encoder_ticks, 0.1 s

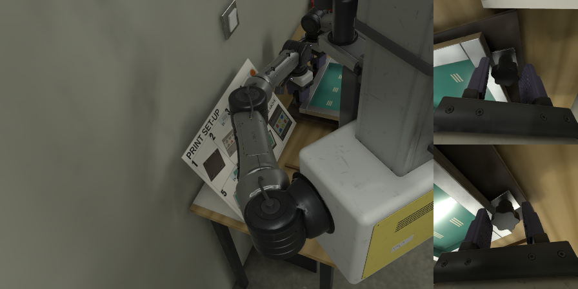R joints 71 32 -72 57 73 -88 -78, 670 -310 82, 0 0 -100, 98 19 0, 46. L joints 81 -16 -98 45 88 -80 162, 565 -164 82, 0 0 -100, 98 19 0, 46. Torso joints 319. Base. Camera -281 374 1041, 64 -15 -75, -44 -87 -20
2857,2412,1230,2693,2874,1051,1159,46,2965,1870,931,2562,3044,1141,3896,46,319,0,0,2048

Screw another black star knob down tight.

2857,2412,1230,2693,2873,1051,1158,24,2965,1870,931,2562,3044,1141,3895,24,319,0,0,2048
